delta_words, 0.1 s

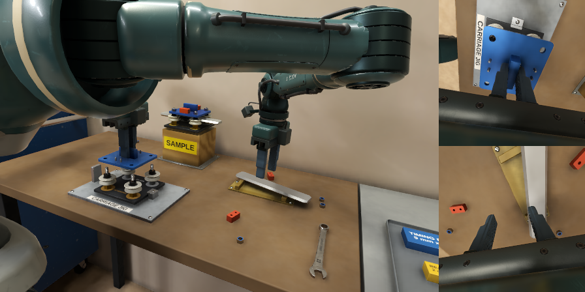R 135 277 660, -1 100 1, 59 0 80, 53. L -213 251 667, 0 100 0, 40 0 92, 13. Base. Camera 365, 2 32 95, 100 -6 0

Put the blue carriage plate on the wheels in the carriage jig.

R right 53 down 8 near 2 cw 2 L right 4 down 8 near 7 tipaway 0 close 13
